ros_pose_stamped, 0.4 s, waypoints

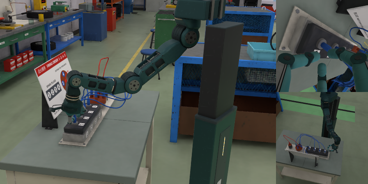R 432 406 998, 46 -46 -76, 33 -71 62, 21, tips 0 -13 148, 19 11 151, -19 11 151. Base. Camera -705 1374 1659, 57 -74 -34, -79 -62 3
pose: {position: {x: 0.4321, y: 0.4057, z: 0.9978}, orientation: {x: 0.907, y: 0.241, z: 0.176, w: 0.298}}
gripper: {position: 0.0208}
thumb: {thumb_x: 0.0000, thumb_y: -0.0133, thumb_z: 0.1481}
index: {index_x: 0.0185, index_y: 0.0107, index_z: 0.1513}
middle: {middle_x: -0.0186, middle_y: 0.0107, middle_z: 0.1515}
base: {forward: 0.0000, left: 0.0000, turn_left: 0.000}

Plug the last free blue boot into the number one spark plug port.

pose: {position: {x: 0.3979, y: 0.4173, z: 1.0759}, orientation: {x: 0.915, y: 0.145, z: 0.186, w: 0.328}}
gripper: {position: 0.0307}
thumb: {thumb_x: 0.0000, thumb_y: -0.0236, thumb_z: 0.1522}
index: {index_x: 0.0205, index_y: 0.0117, index_z: 0.1523}
middle: {middle_x: -0.0206, middle_y: 0.0117, middle_z: 0.1524}
